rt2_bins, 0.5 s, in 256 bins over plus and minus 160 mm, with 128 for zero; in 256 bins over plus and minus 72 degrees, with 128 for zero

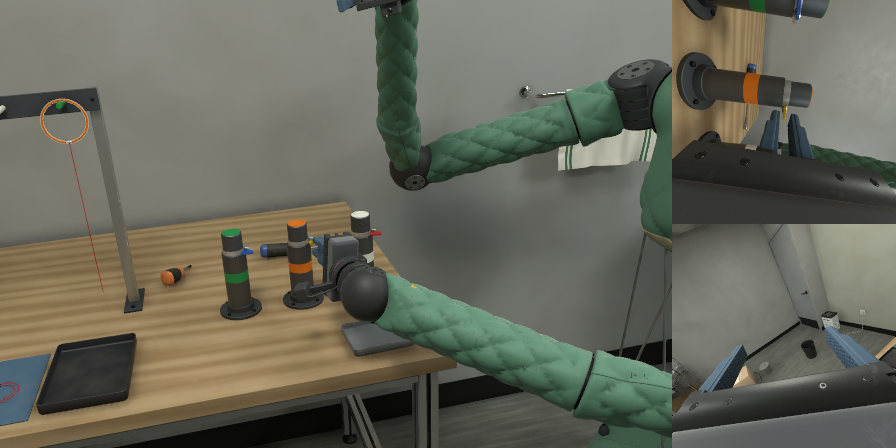R 774 -134 567, 56 83 -7, 80 -56 -19, 110. L 891 -178 129, 4 -100 0, -10 0 99, 13. Camera 1218 856 609, -31 -88 -37, -93 35 -6

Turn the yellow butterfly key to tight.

0 128 128 128 128 128 128 0 128 116 127 127 143 128 224
